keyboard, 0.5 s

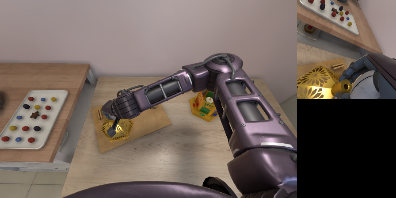R -140 471 224, -1 100 0, -83 -1 56, 16, tips 13 24 104, 20 52 105, 6 52 105, -8 35 48, -18 34 44. Base. Head 0 56. Camera 631, 0 83 56, 100 0 0

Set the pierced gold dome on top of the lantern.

> d103 r45 w33 q4 x15 little 0 1 -1
